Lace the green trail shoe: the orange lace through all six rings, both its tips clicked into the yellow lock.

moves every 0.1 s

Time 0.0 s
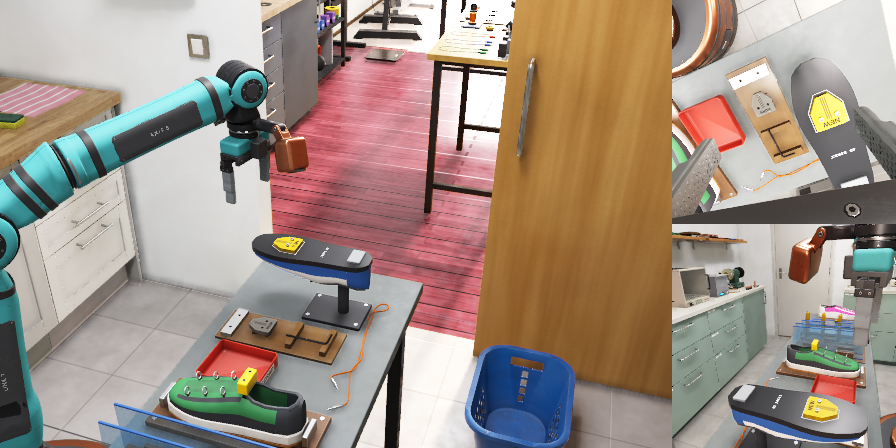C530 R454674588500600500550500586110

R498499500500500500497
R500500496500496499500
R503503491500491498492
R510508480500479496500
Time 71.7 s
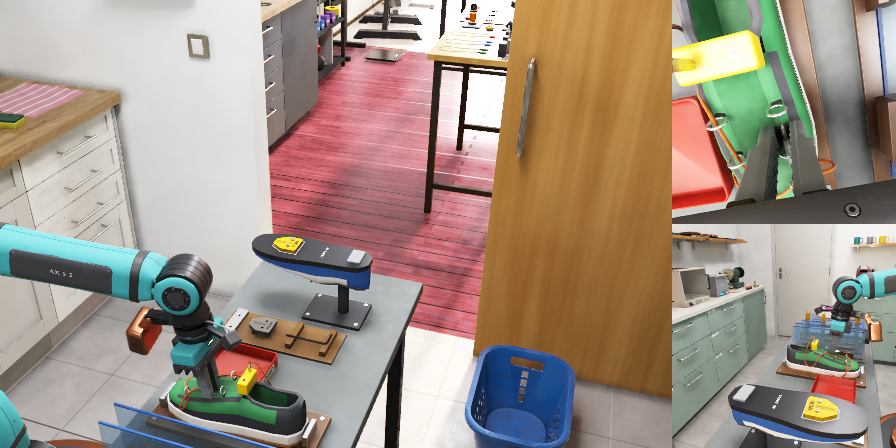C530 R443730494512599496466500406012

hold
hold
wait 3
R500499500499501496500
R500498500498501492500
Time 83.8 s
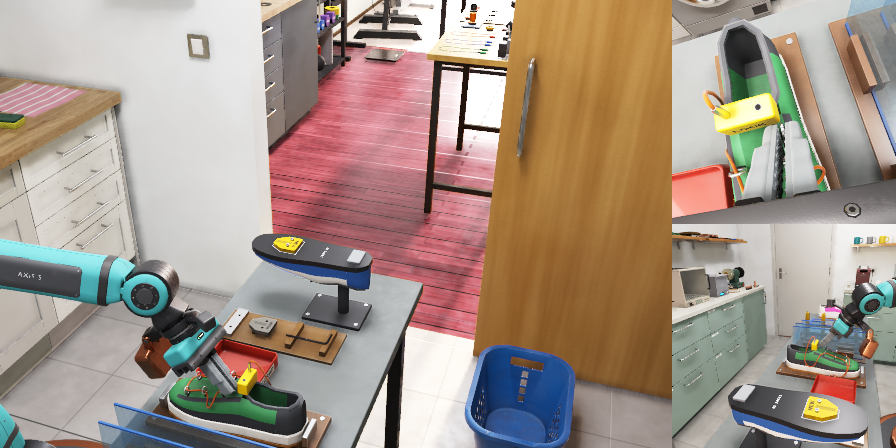C530 R453725490556579477462501408005

R499493499492504477500
R500493499493505479500
R501492499496504485500
R501491500498503492500
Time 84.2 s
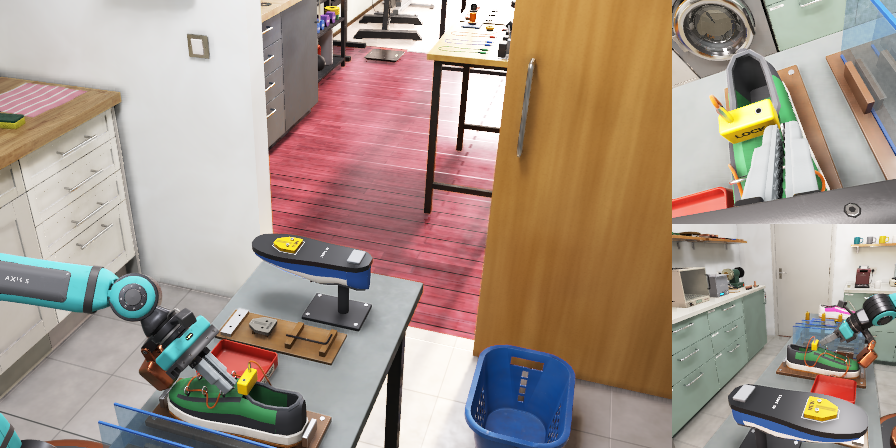C530 R453723490572561468457503410005

R503487500501500501500
R505484500502497509500
R507482501504495515500
R508484502506494520500
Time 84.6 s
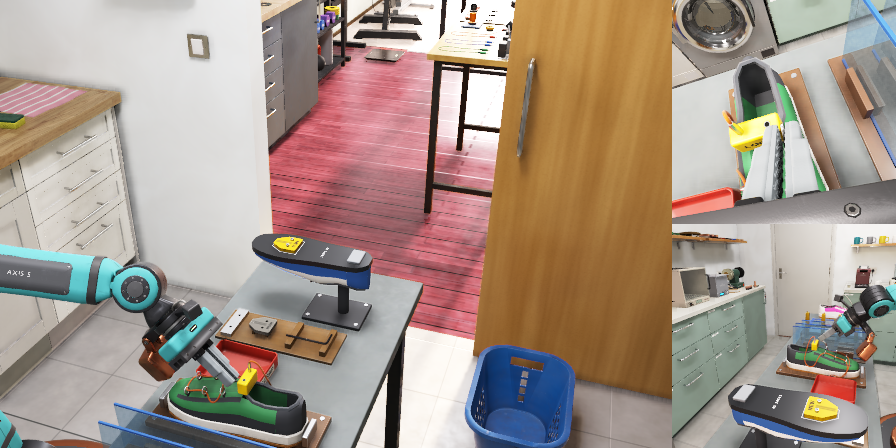C530 R455718489567568471459502409005

R509489502507495522500
R510494501508496523500
R510497501508496523500
R509499501508497523500
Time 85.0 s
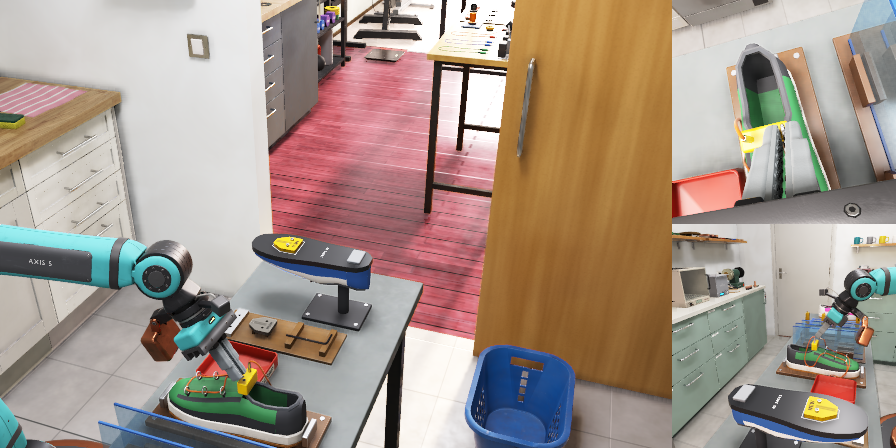C530 R458716490549585481464500407005

R509500501508497522500
R508501501507498521500
R506504500506498516500
R504506500504499511500
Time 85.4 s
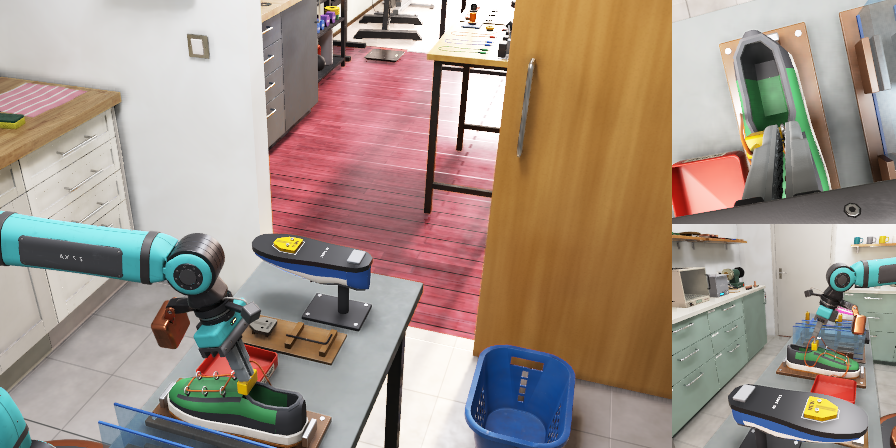C530 R460717490532594489466500406005

R501506500
R500504500500500502511
hold
hold
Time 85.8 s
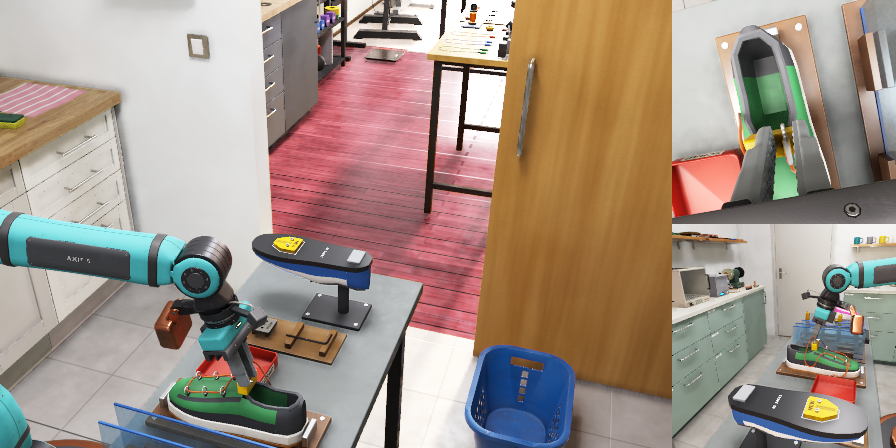C530 R461719490527596490466500406016

hold
R498499500
R495499501499500497500
R490500503498500494500
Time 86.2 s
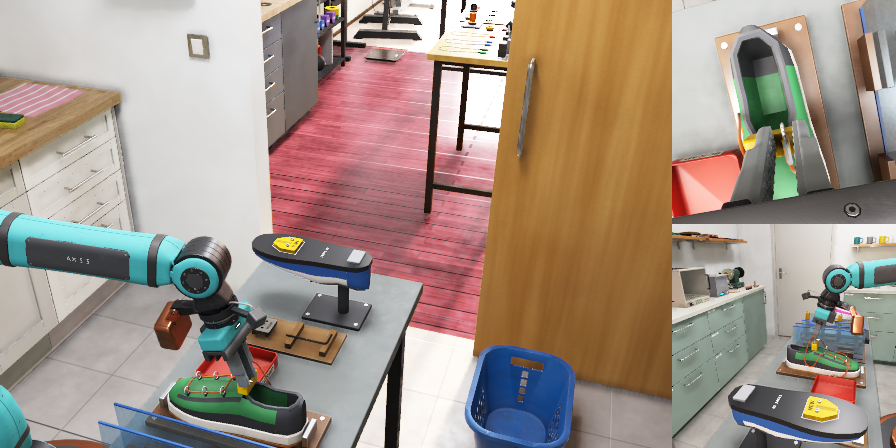C530 R461719490528595490466500406016

R487500504498500492500
R485500505497500491500
R489500504
hold
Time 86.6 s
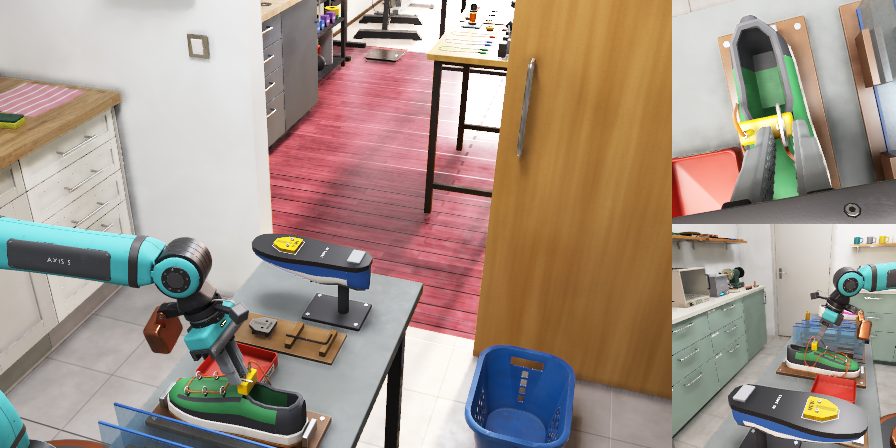C530 R457719491536592487466500406016

hold
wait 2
R499499500
R500500500
R500500500500500500484
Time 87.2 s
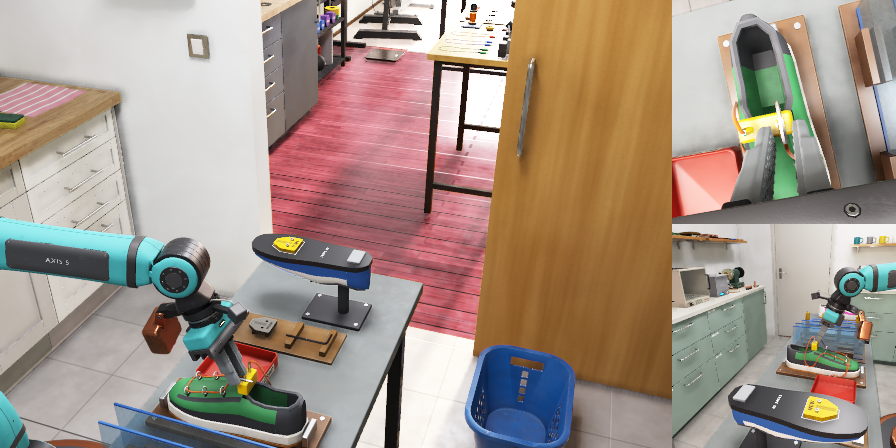C530 R457719491536592487466500406016

hold
hold
hold
R499498500500500499500
R497491500501502498500
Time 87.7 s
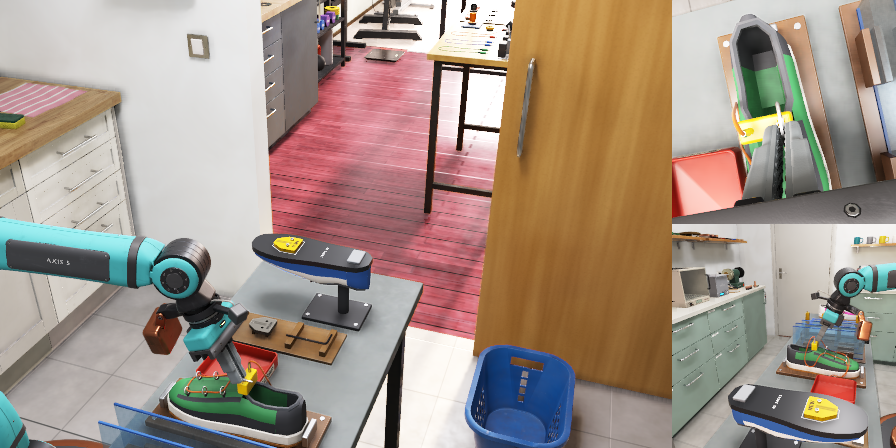C530 R457719491536592487466500406005

R495482498502504497500
R492465495505514495500
R490450491509524492500
R488438488515538488500
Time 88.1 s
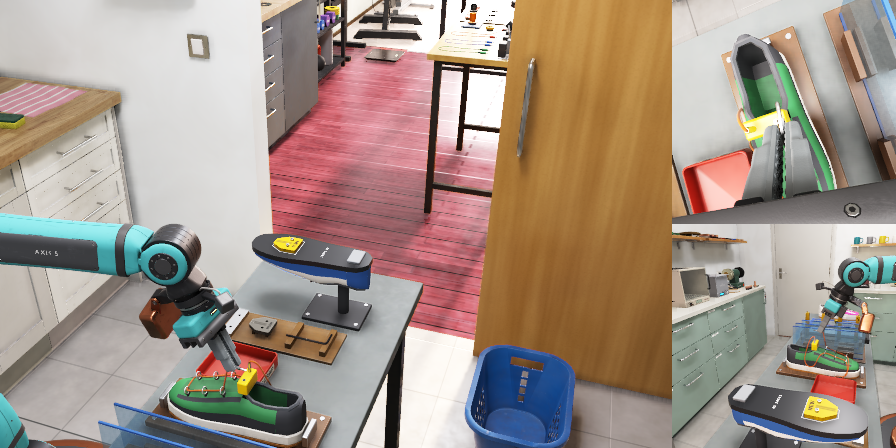C530 R455709489540591486452508413005

R487432486520548485500
R486430484524554483500
R486431484527557482500
R488437485529557481500
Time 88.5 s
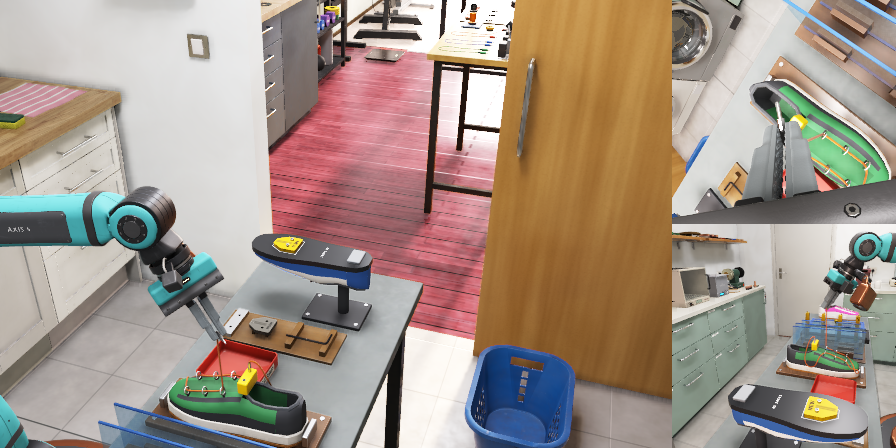C530 R451687485547587484417537459005

R489444486530557480500
R492458488532556479500
R495473490533555477500
R499492493534554474500
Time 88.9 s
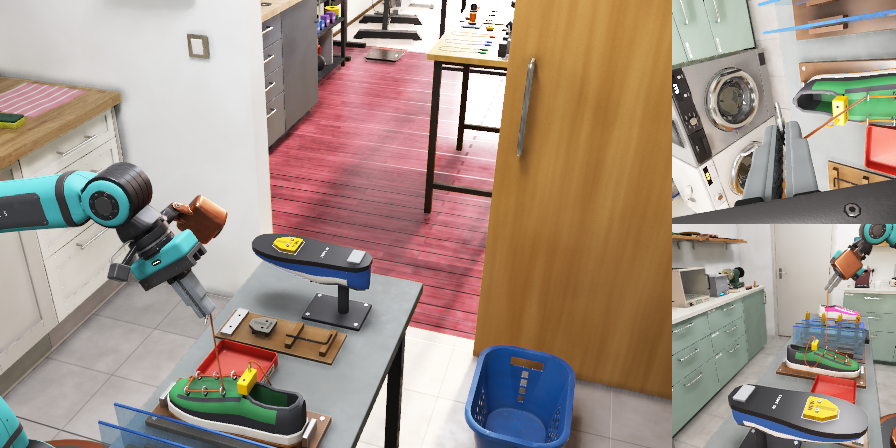C530 R448674481556581481424559528005

R502508495535552472500
R504523498536549471500
R506534500536546471500
R508540502536541471500
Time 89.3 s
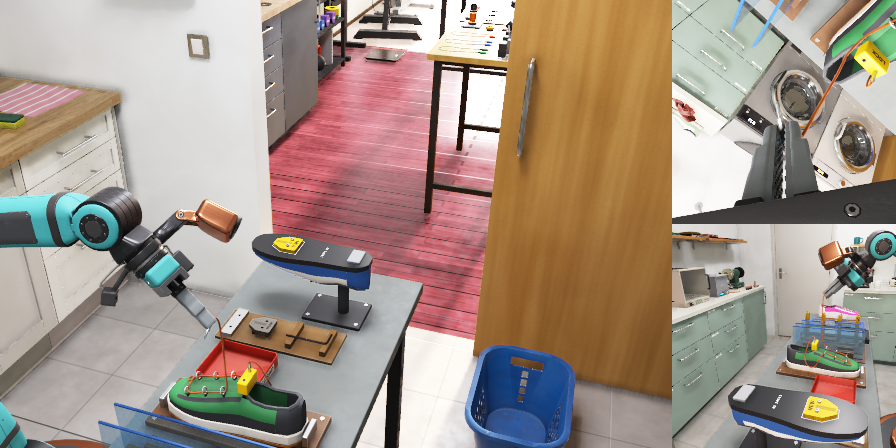C530 R450681480568569476474553580005

R509542504535537471500
R509541506533532472500
R510538510528525475500
R511535514523519478500
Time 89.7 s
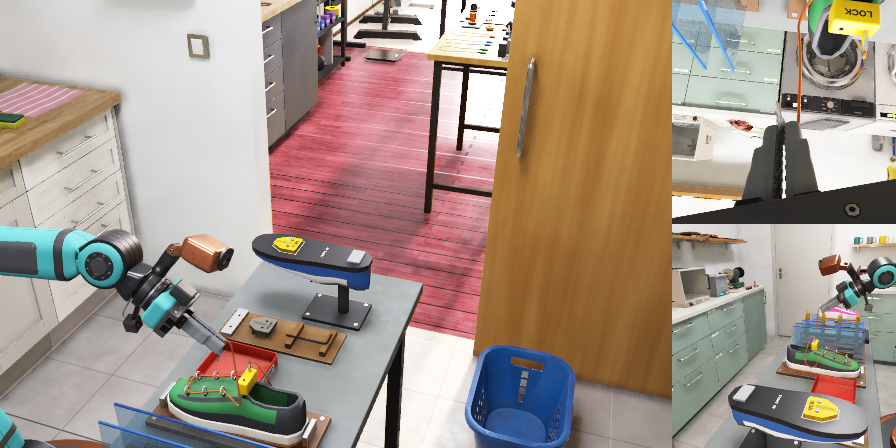C530 R453694481578556472517524596005

R511532517519515480500
R512531519515512482500
R512531523511509484500
R512531525506505486500
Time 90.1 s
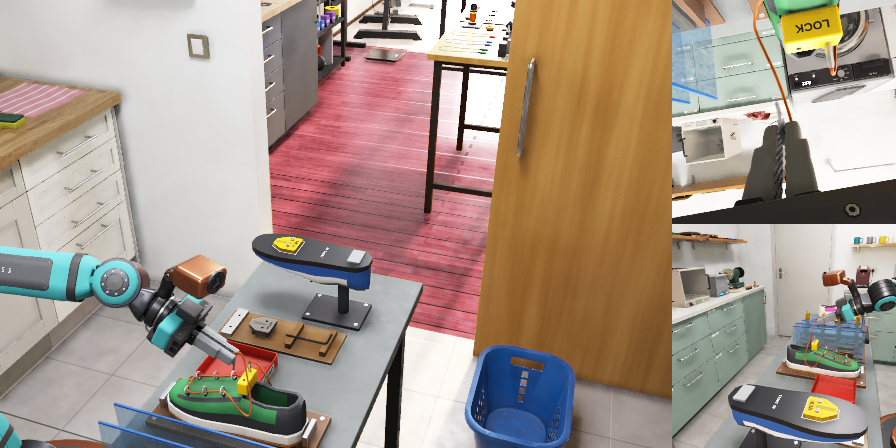C530 R457704487584544469533504594005

R509527520
R505521513
R502513505501500498500
hold
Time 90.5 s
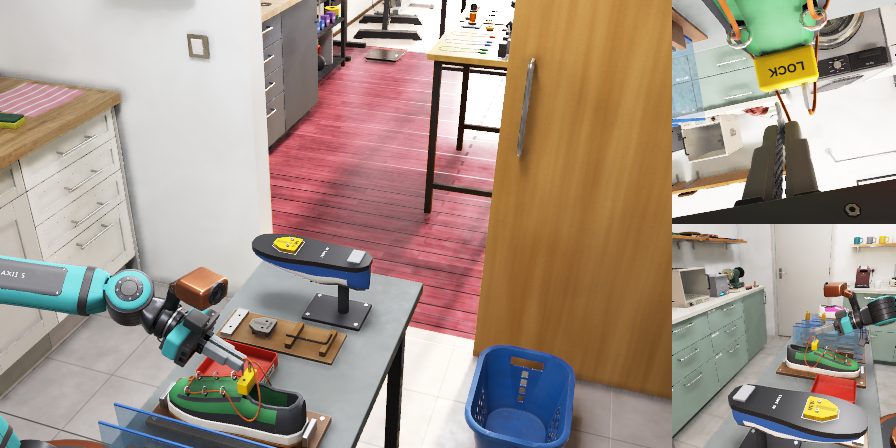C530 R459711491587539469533500594005

hold
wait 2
R500501501500500499500
R500504501499500498500
R500506501
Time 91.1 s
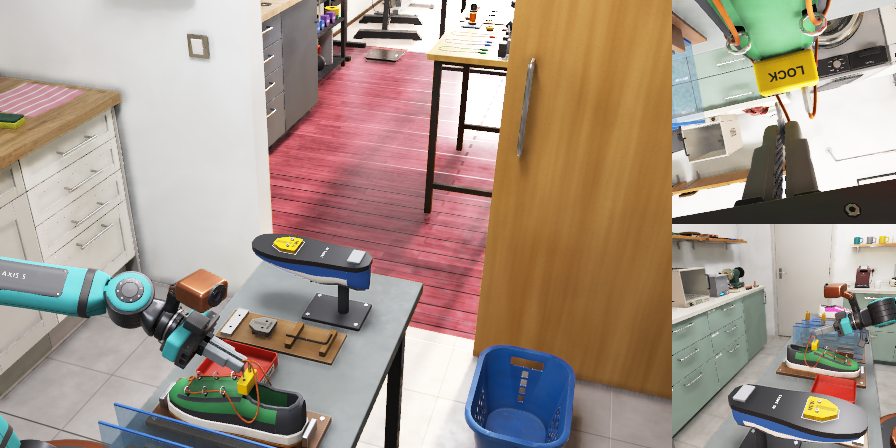C530 R459712491587539469534500594005

R499506500
R499506500
R499505500
hold
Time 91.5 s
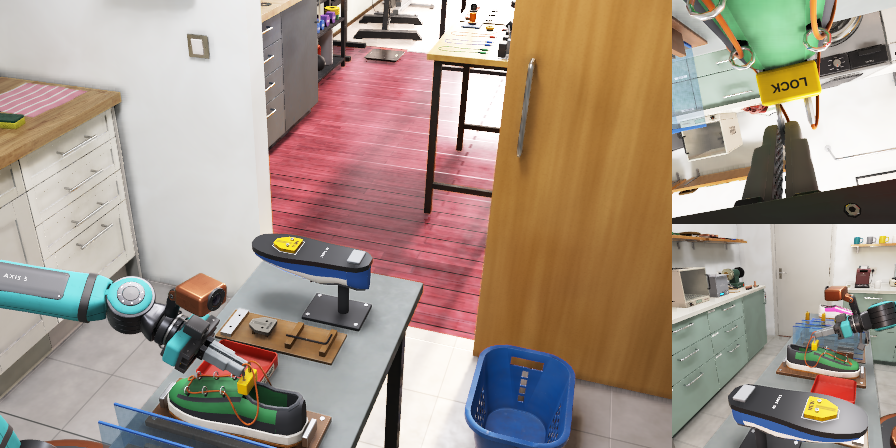C530 R459714491587537469533500594005

hold
hold
hold
R500504500
R500507500
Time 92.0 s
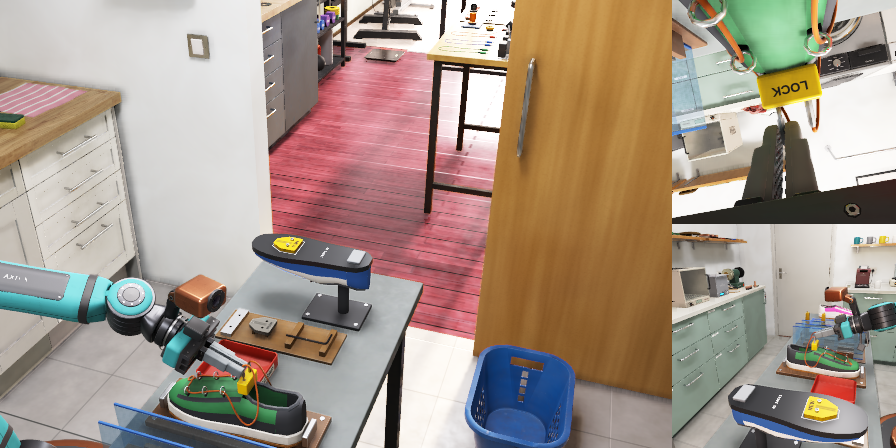C530 R459714491588537469533500594005

R500510501
R500511500
R500513500
R500515500
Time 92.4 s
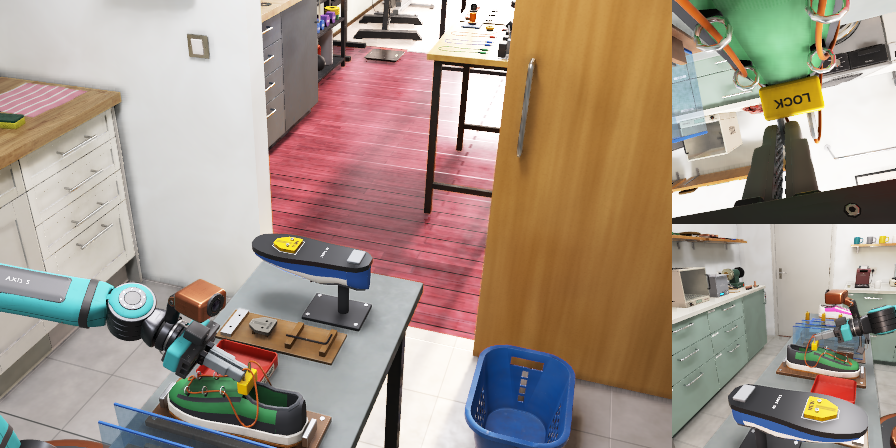C530 R459716491588536469533500594005

R500513500
hold
R500507500
R500502500
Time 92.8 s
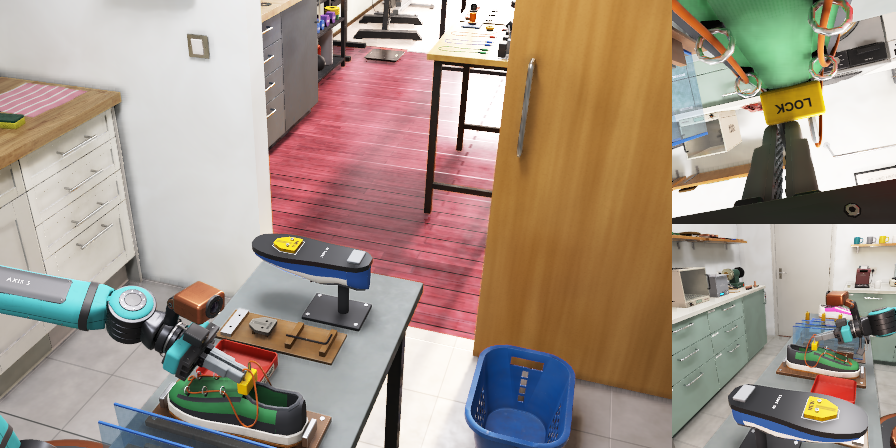C530 R459717491588535469533500594005

R500501500
hold
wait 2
R500500500
R500499500
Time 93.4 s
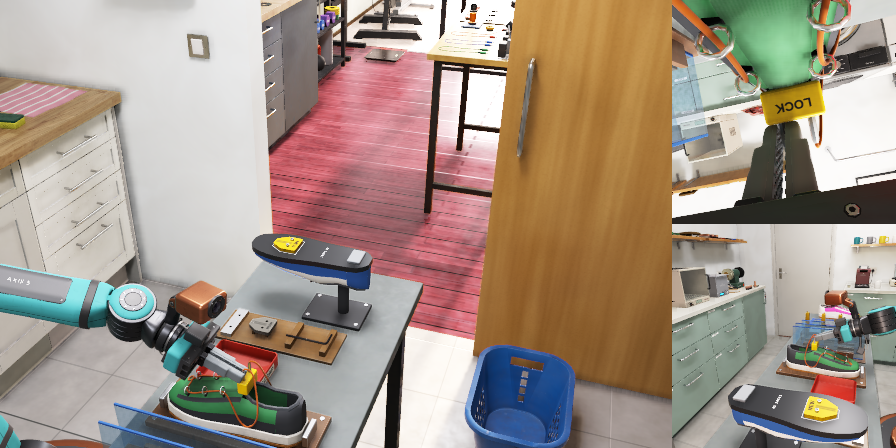C530 R459717491588537469533500594005

R500498500
R500497500
hold
hold
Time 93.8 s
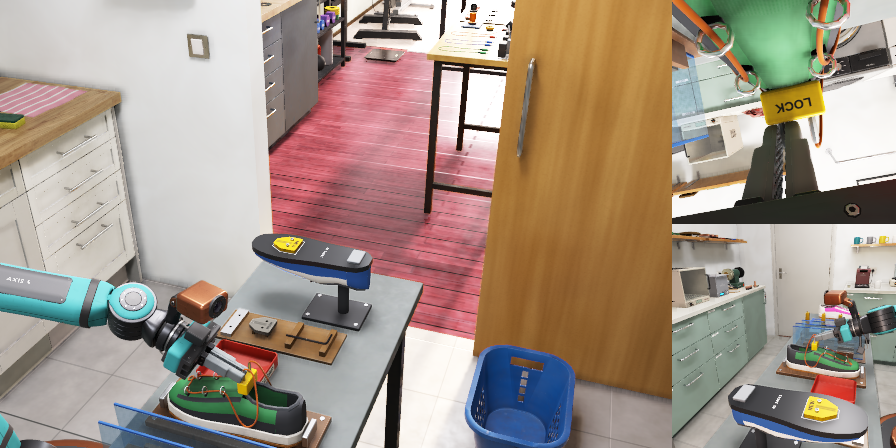C530 R459717491587538469534500594005

R500497500500500499500
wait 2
R500498500
R500500500
hold
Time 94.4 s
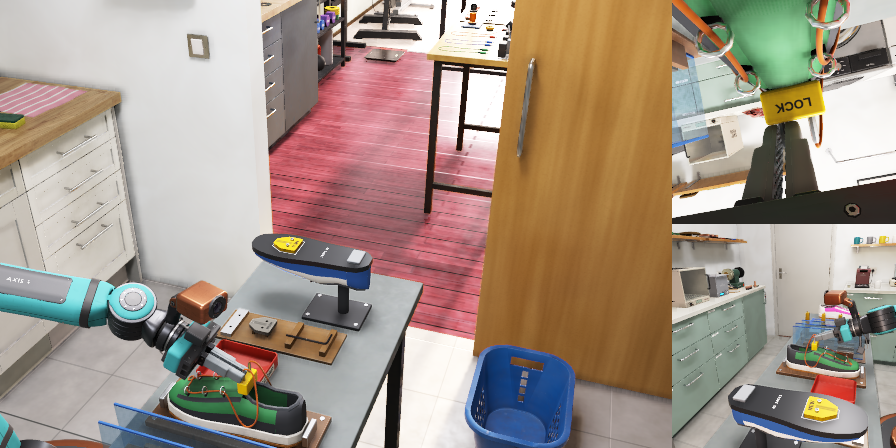C530 R459717491587538469533500594005

R500500500500500499510
R500500500500500500507
hold
hold
R499500501
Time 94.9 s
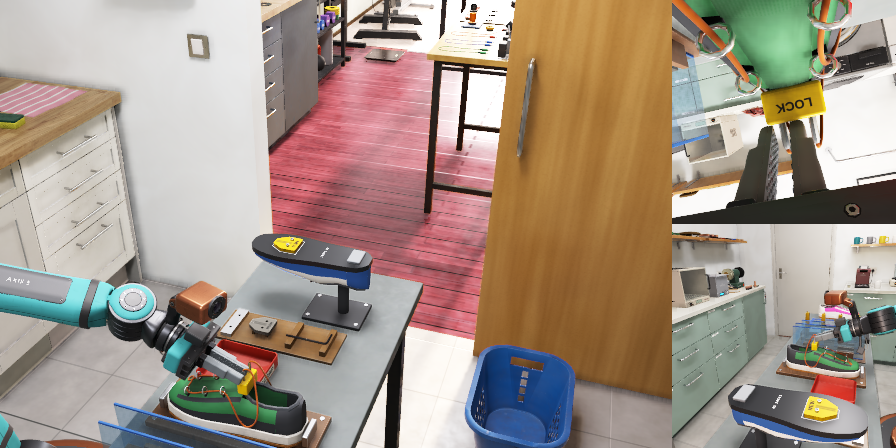C530 R459717491587537469533500594012

R495498503
R489495504500500501509
R482490506501501504500
R476485506503501507519
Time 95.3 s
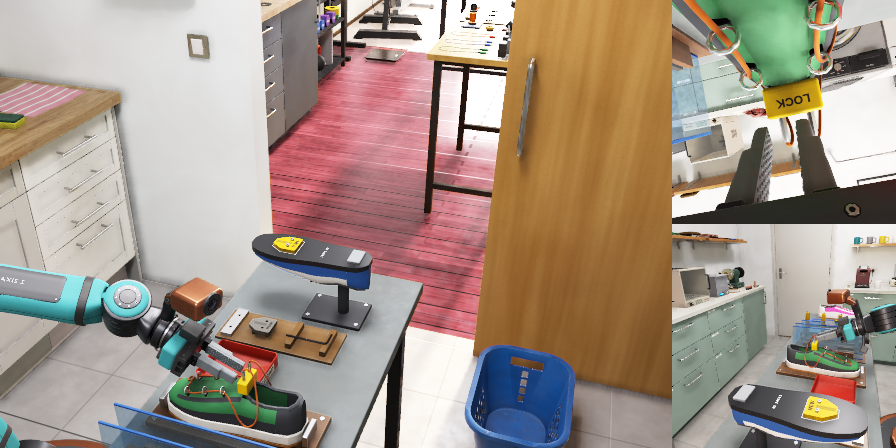C530 R457716492587538469534500594021

R473479507505501513500
R471474509506500518520
R473469509507499521500
R477468510508499523515
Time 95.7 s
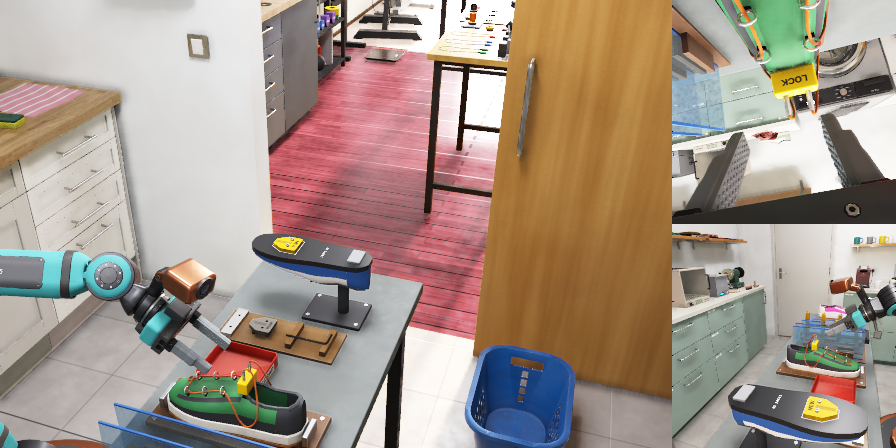C530 R447708494578556471535500594070

R482470508508499523500
R486473507508499521505
R490479505506499517500
R493484504504500511500
